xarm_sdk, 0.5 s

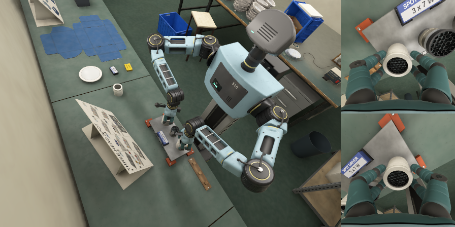R 339 -88 86, 0 0 -100, -59 -81 0, 49, tips 18 -33 130, 19 33 131, -19 33 131, -19 -33 131. L 338 87 86, 0 0 -100, -48 -88 0, 48, tips 19 33 130, 19 -32 131, -19 -32 131, -19 33 131. Base. Camera 720 264 944, -40 -36 -84, -85 50 19
right.set_servo_cartesian([338.6, -87.7, 86.2, -180.0, 0.3, -35.8])
right.set_gripper_position(377)
right.move_thumb(18.1, -32.8, 130.3)
right.move_index(18.6, 32.9, 130.8)
right.move_middle(-18.6, 32.7, 130.7)
right.move_ring(-18.6, -32.7, 130.8)
left.set_servo_cartesian([338.5, 86.9, 86.4, 180.0, 0.2, -28.7])
left.set_gripper_position(366)
left.move_thumb(18.9, 32.5, 130.5)
left.move_index(18.6, -31.8, 130.8)
left.move_middle(-18.6, -31.8, 131.0)
left.move_ring(-18.6, 32.8, 130.8)
base.move(0.0, 0.0, 0.0)

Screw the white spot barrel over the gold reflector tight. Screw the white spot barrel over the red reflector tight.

right.set_servo_cartesian([338.5, -87.8, 86.2, -179.9, 0.2, -36.0])
right.set_gripper_position(222)
right.move_thumb(18.2, -24.6, 129.6)
right.move_index(18.6, 20.3, 129.0)
right.move_middle(-18.6, 20.1, 128.9)
right.move_ring(-18.6, -19.7, 129.0)
left.set_servo_cartesian([337.9, 86.5, 86.4, 180.0, 0.2, -28.8])
left.set_gripper_position(294)
left.move_thumb(18.9, 25.5, 130.1)
left.move_index(18.6, -25.3, 130.0)
left.move_middle(-18.6, -25.2, 130.0)
left.move_ring(-18.6, 22.9, 129.9)
